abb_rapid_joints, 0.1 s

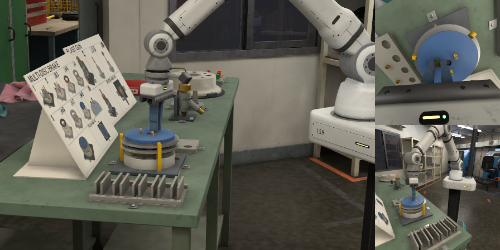R joints 21 42 90 0 47 37, 625 -215 108, 3 -1 -100, 84 53 2, 12. Torso joints 585. Base. Camera 1468 1197 545, -54 -80 -25, -83 55 2
MoveAbsJ [20.9,41.8,89.6,-0.1,46.7,36.9], vmax, fine, tool0;
g_MoveTo 12.1;
Set_torso [585.2];
Set_base [0.0,0.0,0.0];

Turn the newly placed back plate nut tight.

MoveAbsJ [20.9,41.8,89.8,0.0,46.4,68.3], vmax, fine, tool0;
g_MoveTo 0.1;
Set_base [0.1,-0.1,0.0];
